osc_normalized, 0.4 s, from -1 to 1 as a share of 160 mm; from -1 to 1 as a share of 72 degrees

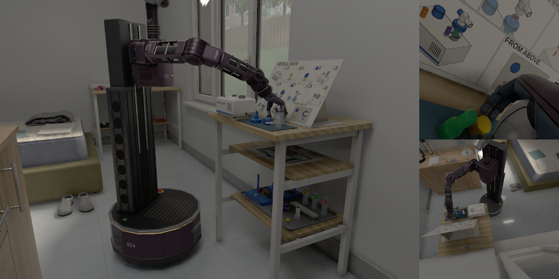R 665 -70 803, 0 0 -100, 94 34 0, 25, tips 13 20 104, 20 58 105, 5 58 105, -8 34 55, -18 33 50. Base. Camera 816 -1316 1024, -33 91 -25, 94 34 -1

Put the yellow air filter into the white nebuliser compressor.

[0.001, -0.001, -0.005, 0.000, 0.000, 0.000, 0.65, 0.001, 0.028, 0.000, 0.000, -0.031, 0.000, 0.000, -0.036, 0.000, 0.000, 0.000, 0.000, 0.000, 0.000, 0.000, 0.000, 0.000, 0.000]
